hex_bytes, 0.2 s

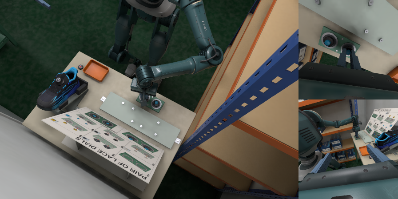R -386 768 748, 81 22 -54, -55 -2 -83, 110. L -7 974 373, 0 100 -1, -97 0 26, 14. Base. Camera 1015, 1 94 34, 100 -1 0

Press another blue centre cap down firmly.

8008008008008008000008008007F3800800800F0C800800800
